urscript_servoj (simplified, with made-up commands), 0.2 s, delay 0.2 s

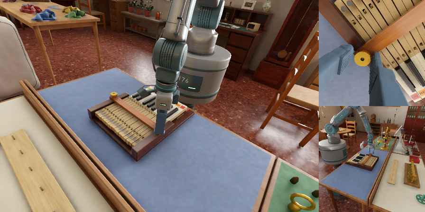R joints 1 42 116 0 22 -108, 514 -6 801, 0 0 -100, -95 -30 0, 36. Torso joints 183. Base. Camera 920 119 1196, -76 -25 -60, -39 92 10
servoj([0.0114, 0.7386, 2.0184, -0.0059, 0.3769, -1.8798])
rq_move(153)
set_torso([0.183])
set_base([0.000, 0.000, 0.0000])

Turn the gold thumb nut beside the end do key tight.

servoj([0.0246, 0.7462, 1.9971, -0.0066, 0.3872, -2.5139])
